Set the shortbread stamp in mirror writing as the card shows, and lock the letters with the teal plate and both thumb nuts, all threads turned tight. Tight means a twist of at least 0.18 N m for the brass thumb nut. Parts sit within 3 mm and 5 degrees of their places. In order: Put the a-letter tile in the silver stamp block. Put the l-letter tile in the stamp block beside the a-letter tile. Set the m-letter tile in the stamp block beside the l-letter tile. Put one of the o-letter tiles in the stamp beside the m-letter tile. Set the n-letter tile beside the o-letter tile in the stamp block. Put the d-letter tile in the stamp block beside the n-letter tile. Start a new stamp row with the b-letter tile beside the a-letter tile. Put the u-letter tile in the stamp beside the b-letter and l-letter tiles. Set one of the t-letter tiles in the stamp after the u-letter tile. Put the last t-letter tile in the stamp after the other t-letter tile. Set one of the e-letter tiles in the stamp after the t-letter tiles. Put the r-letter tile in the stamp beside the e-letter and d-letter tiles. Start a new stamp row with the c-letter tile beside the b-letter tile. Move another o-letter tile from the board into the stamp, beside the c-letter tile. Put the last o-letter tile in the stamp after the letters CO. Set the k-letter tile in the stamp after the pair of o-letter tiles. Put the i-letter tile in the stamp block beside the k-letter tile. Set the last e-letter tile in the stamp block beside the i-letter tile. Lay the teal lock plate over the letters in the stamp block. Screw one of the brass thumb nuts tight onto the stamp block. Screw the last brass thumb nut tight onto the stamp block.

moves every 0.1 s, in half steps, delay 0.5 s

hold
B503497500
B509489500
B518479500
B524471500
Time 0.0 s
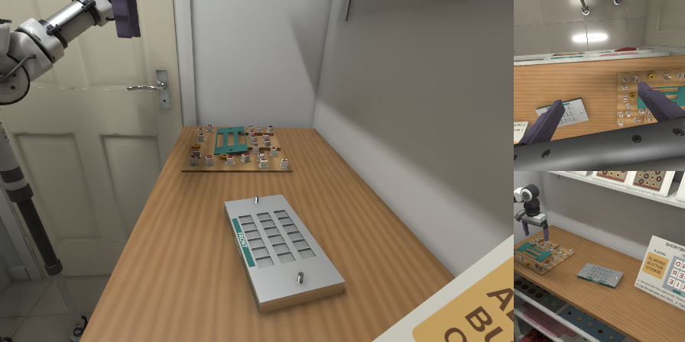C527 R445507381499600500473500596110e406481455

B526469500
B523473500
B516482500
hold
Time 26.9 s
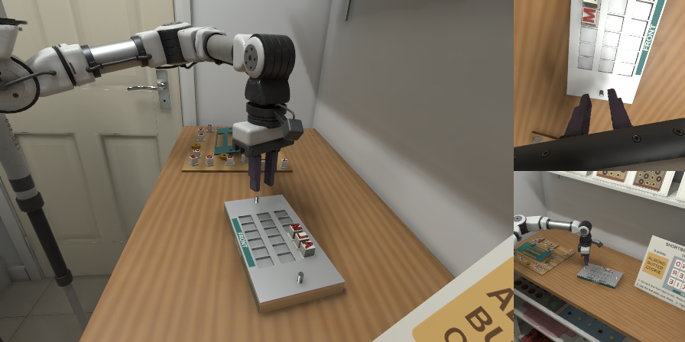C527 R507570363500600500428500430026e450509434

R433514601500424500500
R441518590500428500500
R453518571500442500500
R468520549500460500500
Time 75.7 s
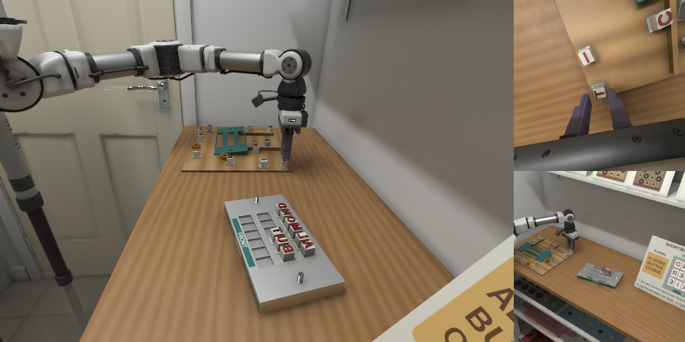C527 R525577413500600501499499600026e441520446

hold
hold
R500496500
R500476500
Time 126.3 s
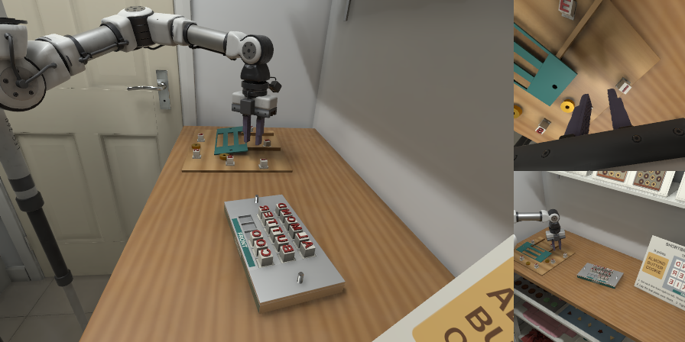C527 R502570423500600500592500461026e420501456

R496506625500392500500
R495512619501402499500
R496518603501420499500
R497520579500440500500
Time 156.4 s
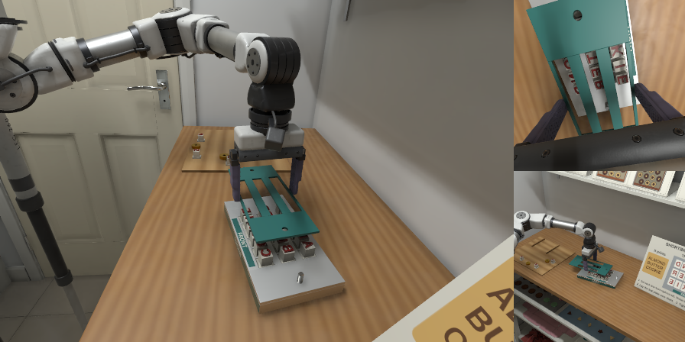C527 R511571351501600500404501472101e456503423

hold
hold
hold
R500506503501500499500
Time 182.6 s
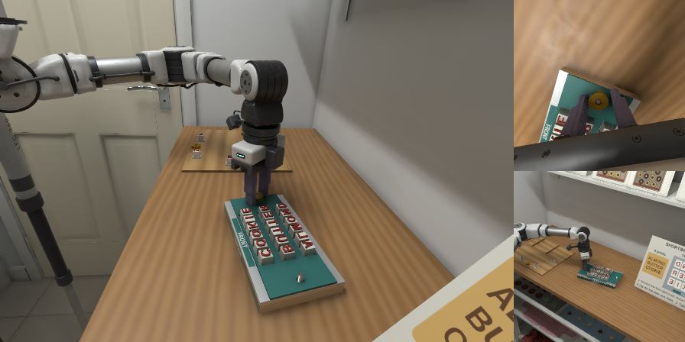C527 R506579362499600501551500586034e452523435

R499500501499374499500
R500500500499374499500e499496501
R500500500499376499500
R500500500500376500500
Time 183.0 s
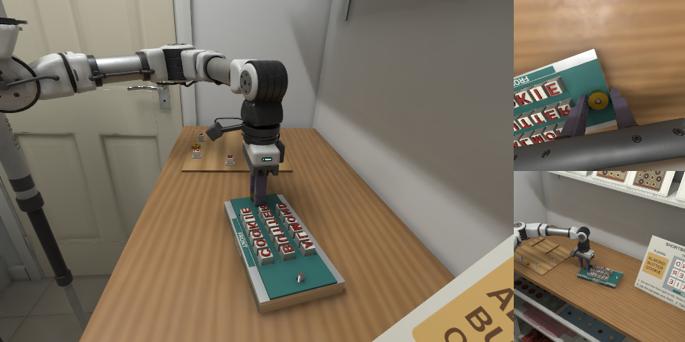C527 R506579362499600501468499595034e452521435

R500500500500376500500
R499498499499374499500
R499500499499374499500
R500500500500376500500
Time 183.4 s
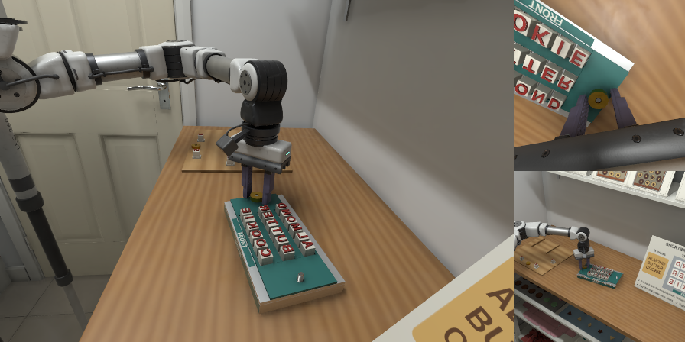C527 R506579362500600500407500536034e452519435

R501500499500376500500e501490496
R501500499500376500500
R500500500499384499485
R499500501500424500500
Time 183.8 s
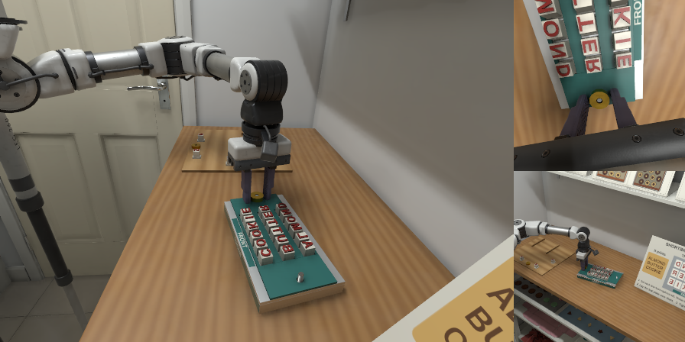C527 R506579362500600500412500452034e452517434

R499500501500468500500
hold
hold
hold
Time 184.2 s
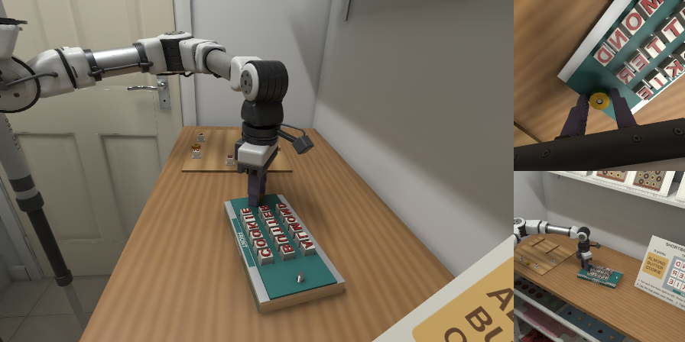C527 R506579362499600500480500402034e452515434

hold
hold
R501500501501530499500
R501500501501564499500
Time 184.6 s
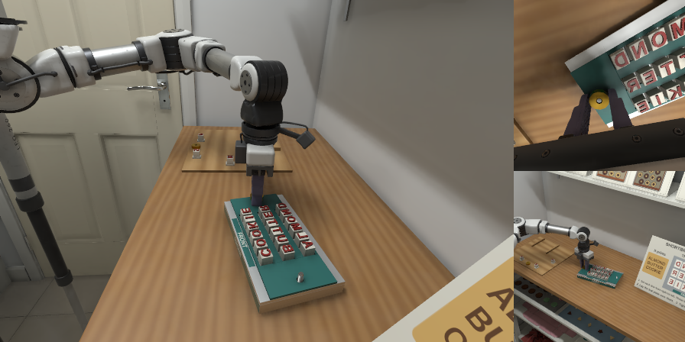C527 R506579362499600500503500400027e451513434

R501500501500590500500
R501500501501602501500
R501500501501610501500
R501500501500612500500
R501500501500612500500
R501500501500612500500
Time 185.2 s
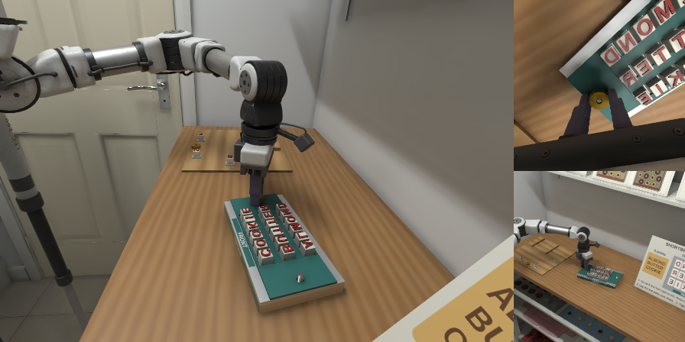C527 R506579362500600500475500403027e451514434

R501500501500612500500e501516501
R501500501501612501500
R501500501501612501500
R499500501501610501500
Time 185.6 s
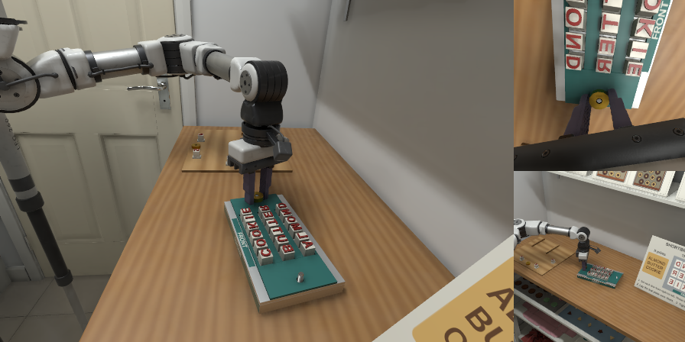C527 R506579362499600500415500447027e452516434

R499500501500604500500
R499500501501600501500
R499500501501594501500
R499500501501592501500
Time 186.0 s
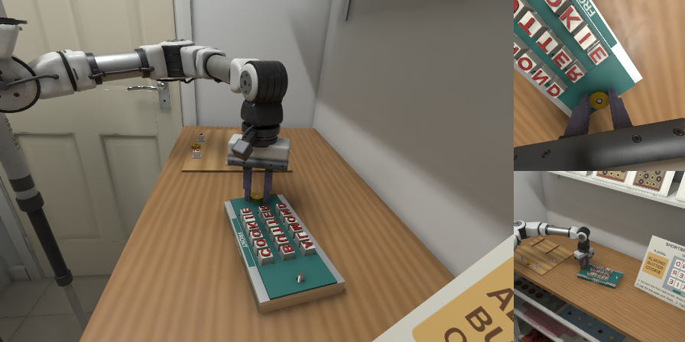C527 R506579362500600500402499522027e452519434

R499500501501584501500
R499500501501570501500
R497500503501542501500
R496500502500518500500
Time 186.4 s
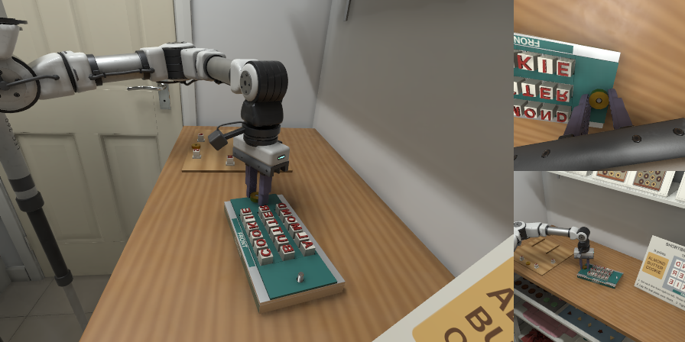C527 R506579362500600501441499581027e452520435

hold
R497500503501502501490
hold
hold
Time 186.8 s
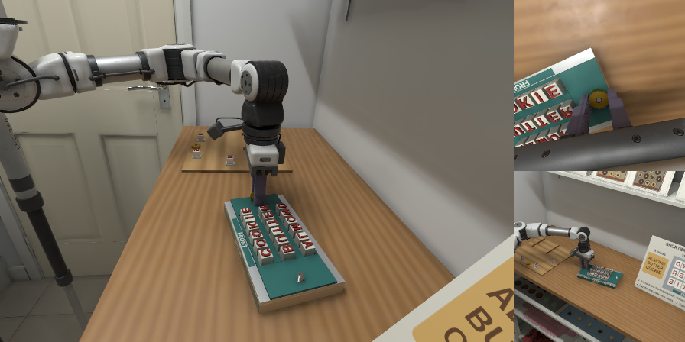C527 R507579362500600500490500600026e452521434

hold
hold
hold
hold
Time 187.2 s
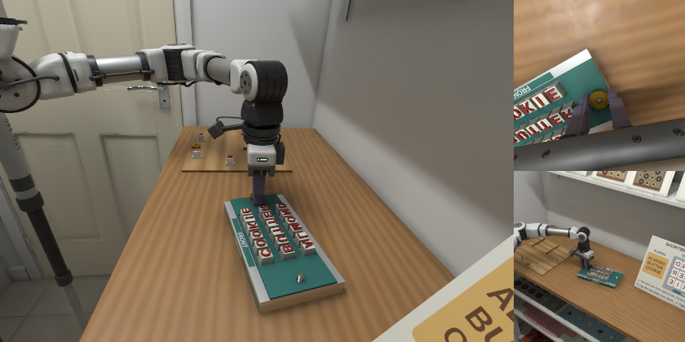C527 R506579362500600500494500600026e452521435

R497500503501522501500
R497500503501542501500
R497500503501552501500
R497500503501546501500e501508499
R500500503500530500500
R500500503
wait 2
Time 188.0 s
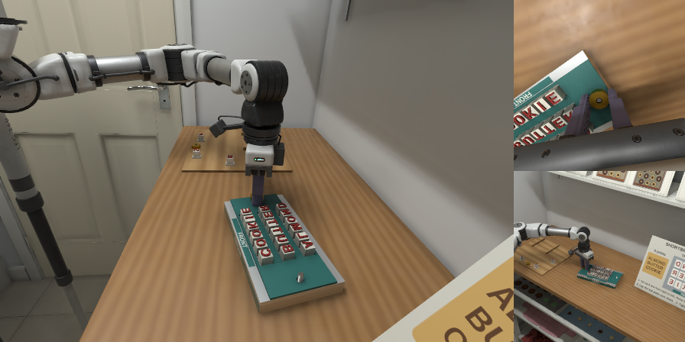C527 R506579362500600500508500600027e452521434

R500500503501500501510
R500500503501500501507
hold
hold
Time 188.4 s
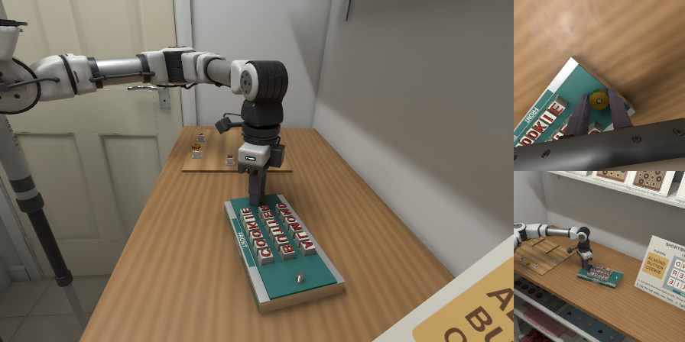C527 R506579362500600500529500596027e452523435

hold
hold
R499486499501500499504
R499464499
R487452520500490500500
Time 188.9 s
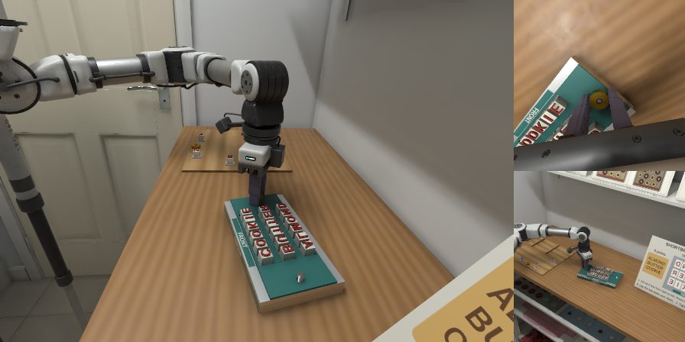C527 R506579362499600500529500596032e452523434

R464460559500474500500
R444474592500446500500
R434486605499418499500
R433494607499398499500
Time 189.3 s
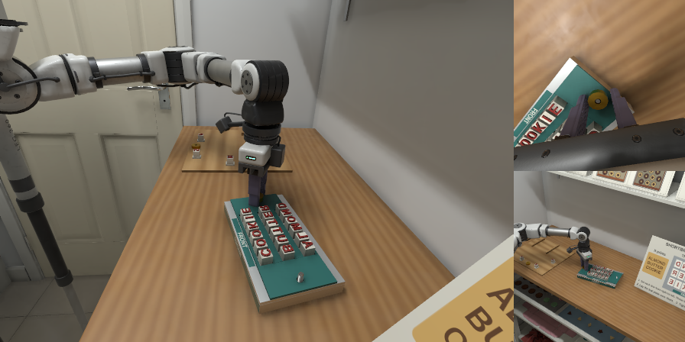C527 R506579362499600501529500596034e452522434

R433500610499388501500
R431502611499386501500
R431502611500384500500
R430502610500384500500
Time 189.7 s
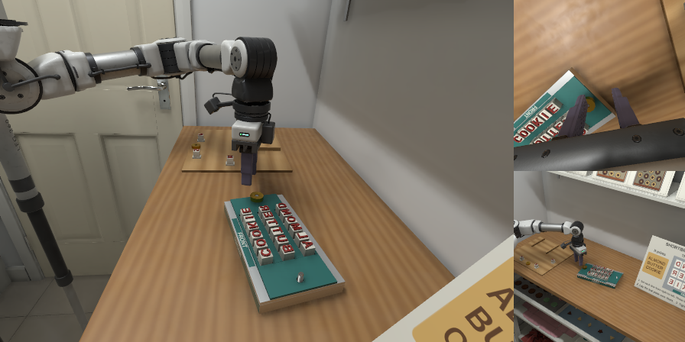C527 R500571372500600501511499599038e444518443

R431502608500384500500
R433506610499384501500e375496534
R434510608499384501500
R437514603500388500500
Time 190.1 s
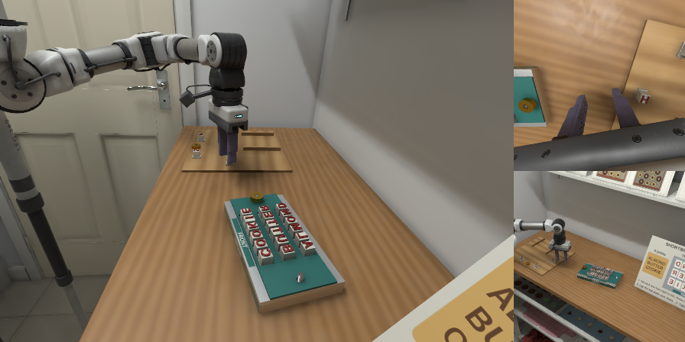C527 R486570394500600500441500580038e423515458

R443520590500394500500
R457520569500412500500
R470522549500438500500
R482516527500466500500
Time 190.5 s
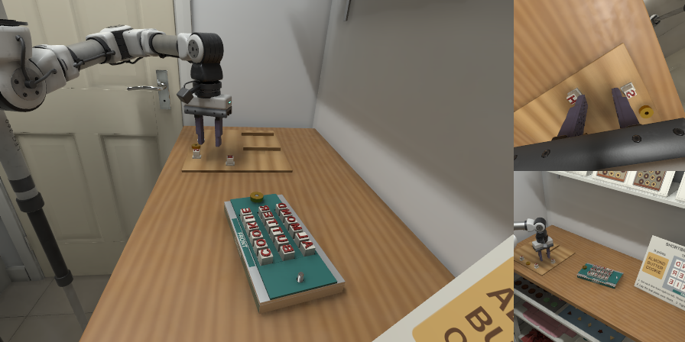C527 R472570416500600500401500512038e397513467

hold
R497502503
hold
hold
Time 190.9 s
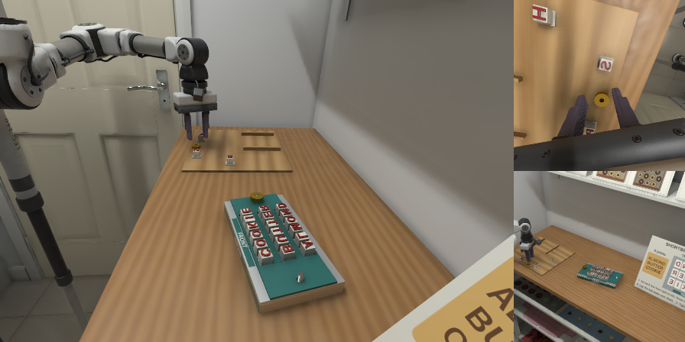C527 R460574434500600500418500442038e377512469

R503514500
R503528500
R503536500
R501532501
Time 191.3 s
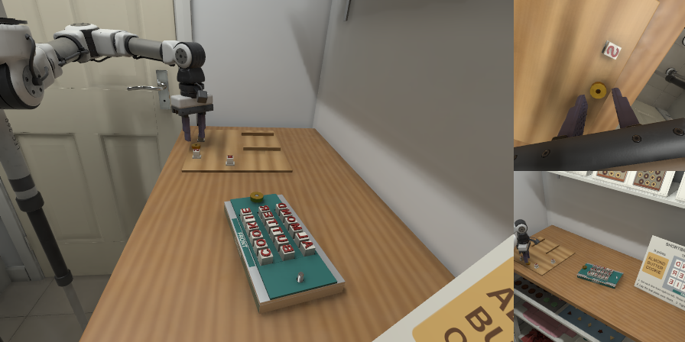C527 R458576438500600500428500431038e373513468

R500522500
R500512500500500500480
hold
hold
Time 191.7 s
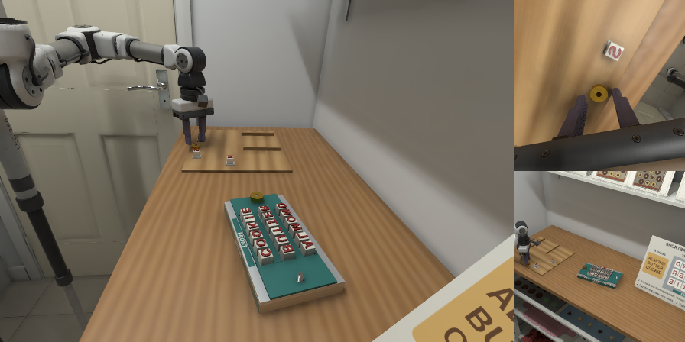C527 R458580438500600500428500431038e373514469

hold
hold
hold
R500496500500500500492
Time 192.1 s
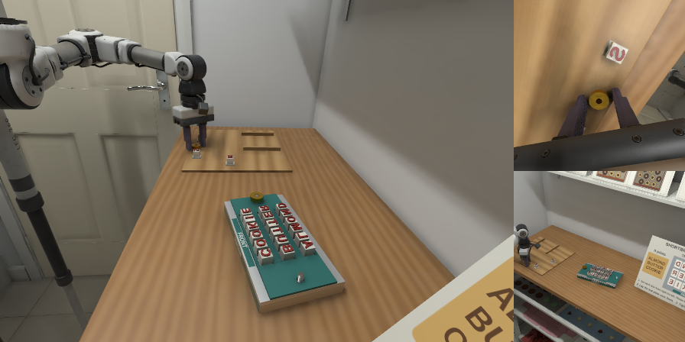C527 R458584438500600500428500431037e374516469

R500476500
R501450496500498500500
R511428477500492500500
R524420451500484500500
R540438419500472500500
R552464395500458500500
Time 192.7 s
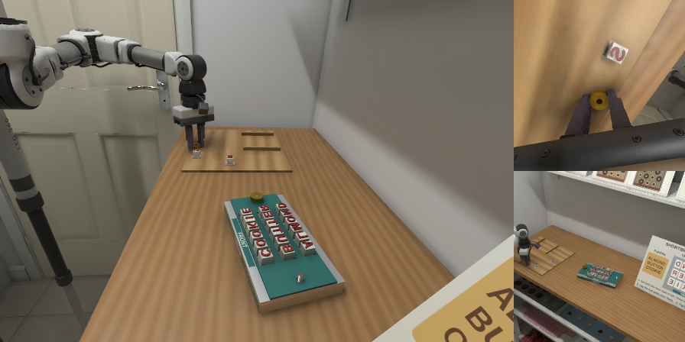C527 R459583438500600500428500431025e374516469

R557484384500444500500
R558492382499432499500
R558496382499426499500e616470461
R558496382499424499500e622500461
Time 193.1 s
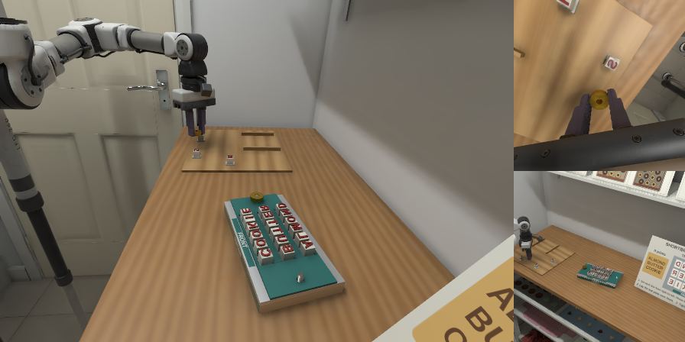C527 R462569432500600500433500426025e377509468

R558498382499424499500e620508454
R558500382499424499500e614498443
R557500384499424499500e611508434
R558498382500424497500e607506424
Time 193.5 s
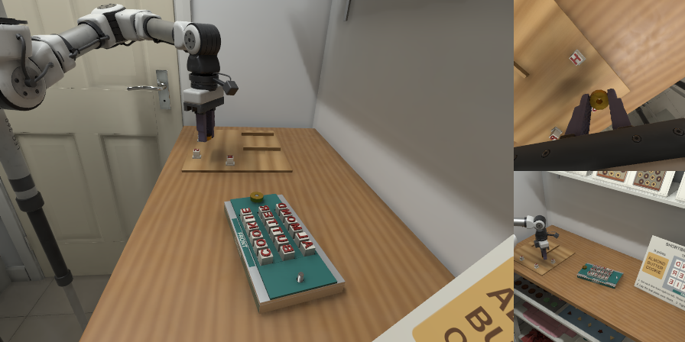C527 R473566409500600500469500405025e399500464

R557500384499424499500e598500416
R558500382499424499500
R558498382499424499500
R558498382500424497500e579512398
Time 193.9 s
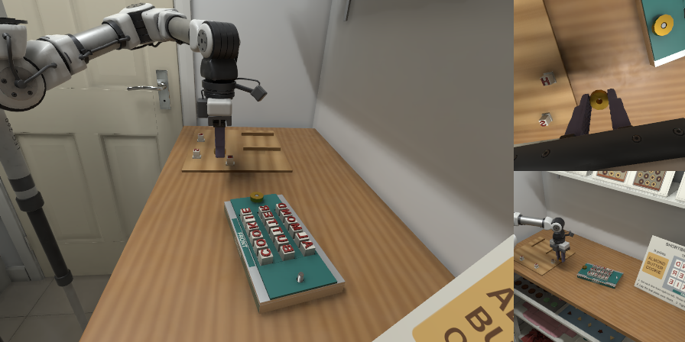C527 R485565385499600500521500402025e423499454

R557500384499424499500e574526397
R557502384499424499500e564520390
R559500385500424500500
R556502385500428500500
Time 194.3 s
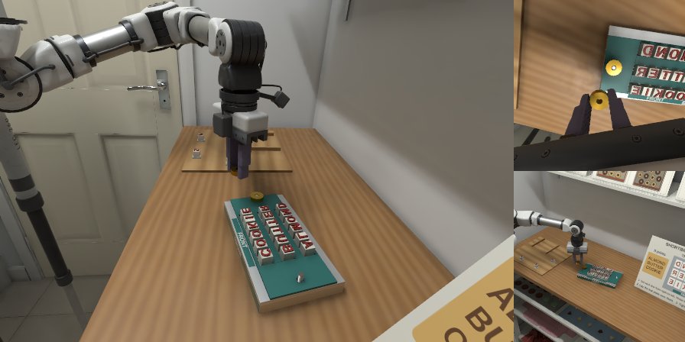C527 R497566361499600500568501426025e444499437

R553504396499438499500
R545506411500450497500
R535506434500466497500
R523506455499478499500
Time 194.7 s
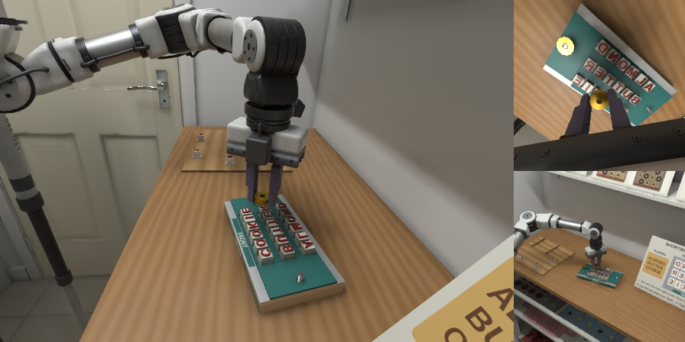C527 R509566337499600501596501471025e459502416

R513504480
hold
hold
hold
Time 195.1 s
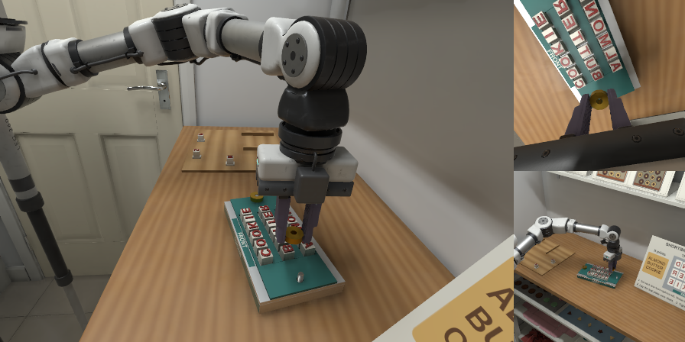C527 R519567317499600501599501511025e466504392

R501516501500486500500
R503532500500474500500
R503542500500478500500
R500536500
R499528501
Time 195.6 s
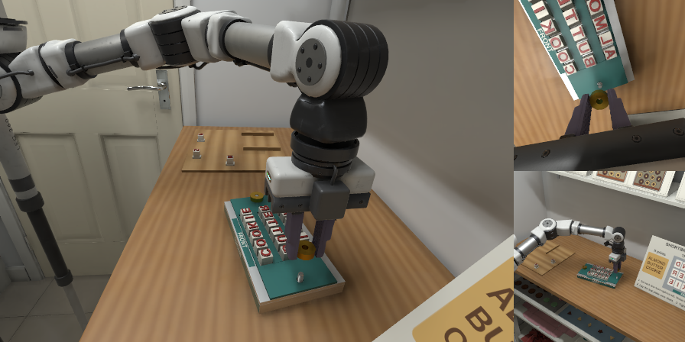C527 R522567313500600500598500518025e468505385

R500520500
R500518500
R500518500
R500512500
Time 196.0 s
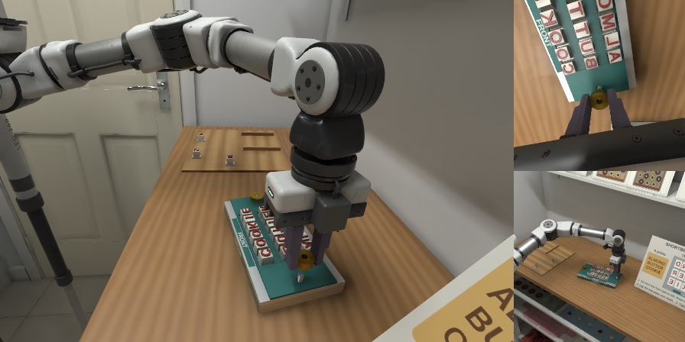C527 R522572313499600500596500529025e468507385

hold
hold
R501504501500534500500
R501504501500572500500
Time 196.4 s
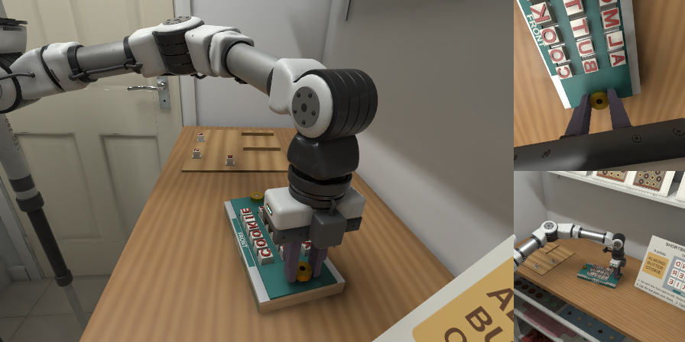C527 R522577313500600500595500530025e469509386

R501504501500602500500
R501504501500618500500
R501504501500626500500
R501504501500628500500
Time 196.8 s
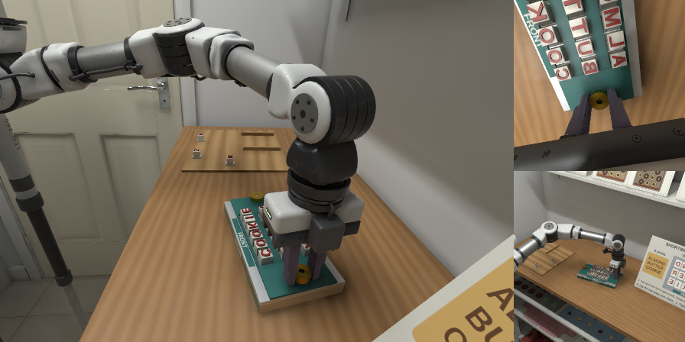C527 R522578313500600500596500529025e469510386

R501504501500628500500
R501504501500630500500
R501504501501630499500
R501504501501628499500
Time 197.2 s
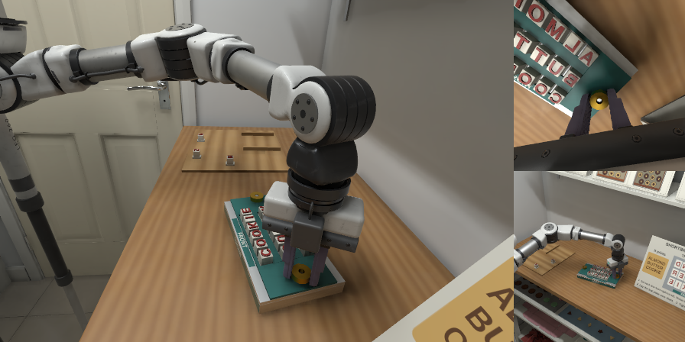C527 R522578313500600500591500458025e469512386

R501504501500628500500
R500504503501628501500
R500504503501628501500
R500504503501630501500
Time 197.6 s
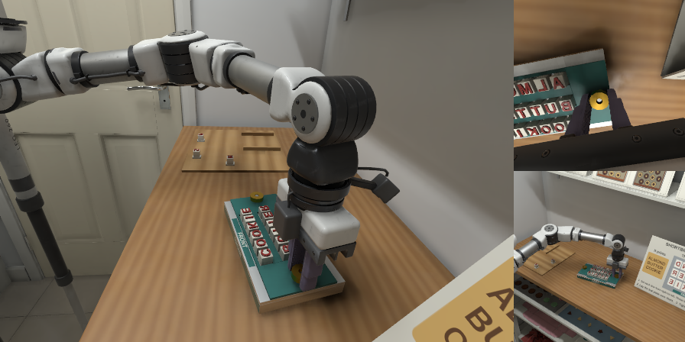C527 R522579313499600500524500403025e470514387

R500502503500630500500
R500502503500628500500
R500502503503628500500
R500502503503628500500
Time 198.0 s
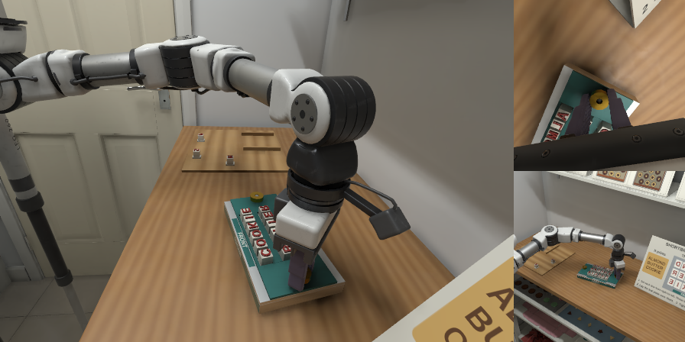C527 R522579313500600500440500420025e470516387

R500502503500628500500
R500502503500628500500
R500502503501628499500
R500502503501628499500
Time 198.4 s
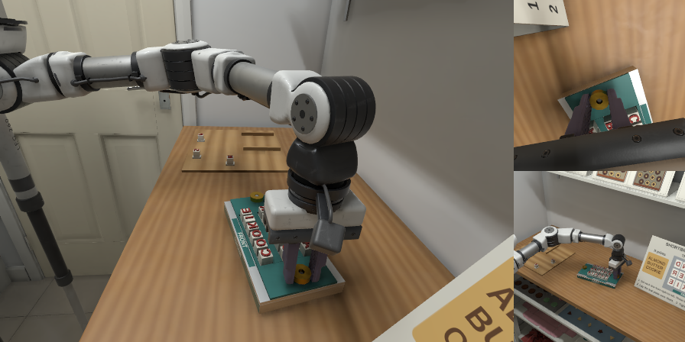C527 R522579313500600500400500496025e470518387

R500502503503628500500
R500502503501628501500
R501502501501626501500
R501502501501622499500
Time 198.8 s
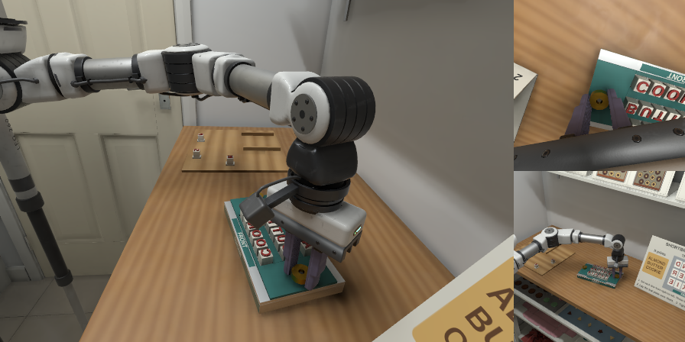C527 R522579313500600500435500576025e470519387

R501502501501594499500
R501502501500560500510
R501502501501528501509
hold
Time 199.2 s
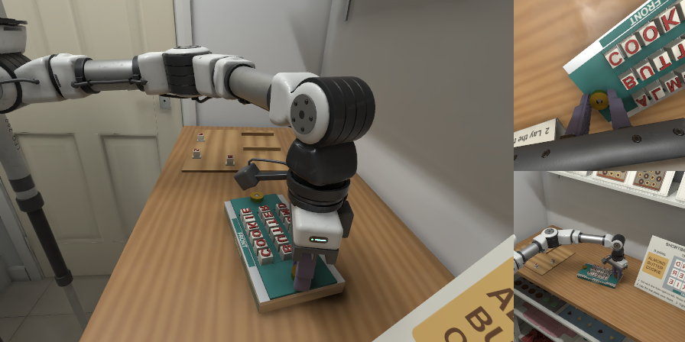C527 R522579313499600500518500598025e470520388

hold
R500500500500492500500
R500498500500452500500
R500498500500410500500
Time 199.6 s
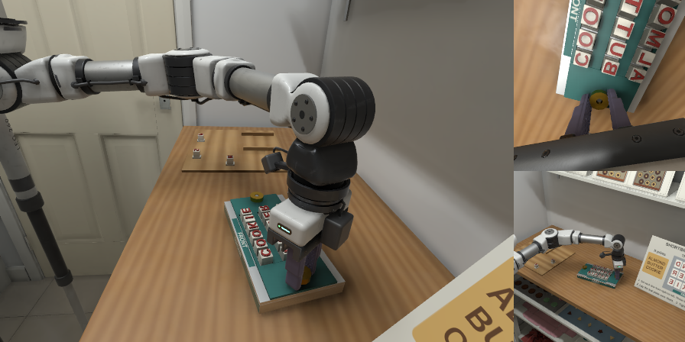C527 R522579313499600500569501572025e470521388

R500500500500386497500
R500500500500380497500
R500500500500378500500
R500500500499378501500
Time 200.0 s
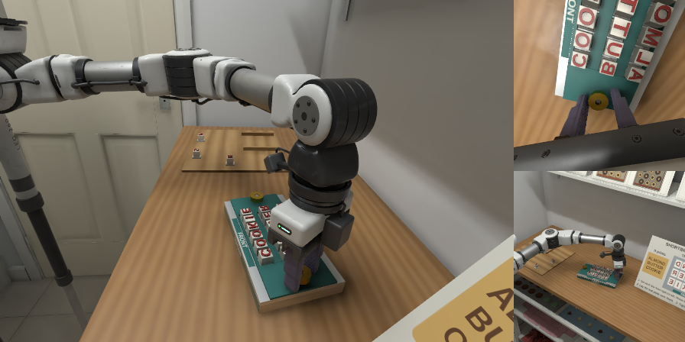C527 R522579314499600500567500574034e470521387

R499500499500380500500
R500500500500380500500
R500500500500380500500
R500500500499378499500e501504501
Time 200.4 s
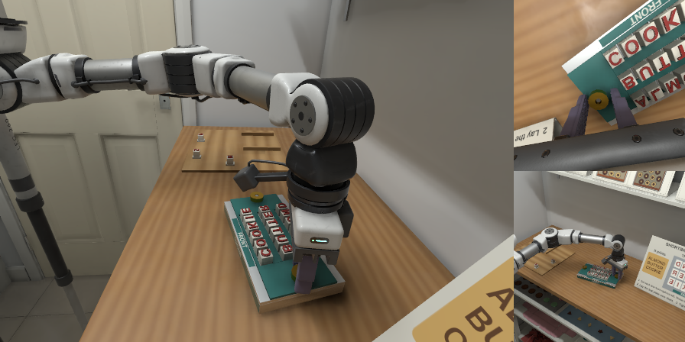C527 R522579314500600501495499600034e470520387

R500500500499378499500
R500500500500378500500
R500500500500380500500
R499500499500380500500
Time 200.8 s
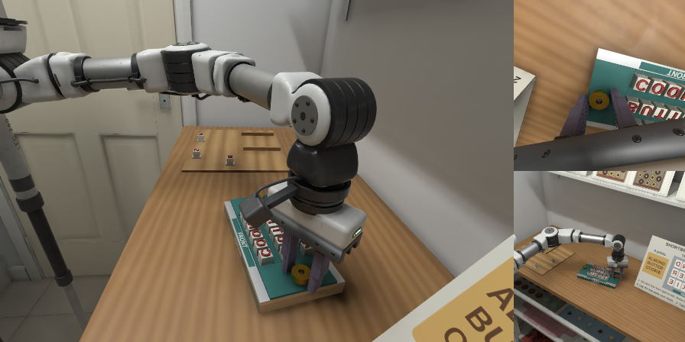C527 R522579313499600501422499563034e470519387

R500500500499380499500
R500500500500378500500
R500500500500378500500
R500500500500380500500
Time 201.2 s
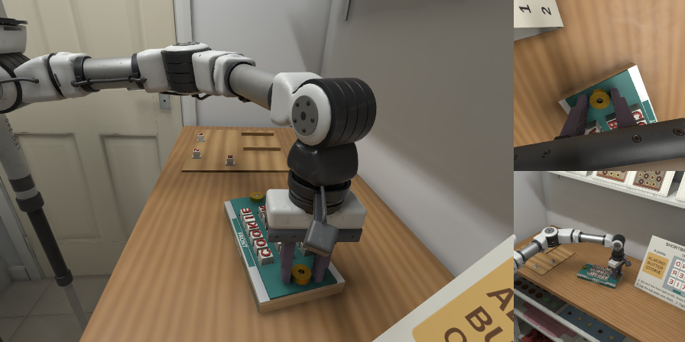C527 R522579314499600501402499482034e470519387

R500500500500380500500
R500500500500380500500
R500500500500378500500
R500500500500380500500
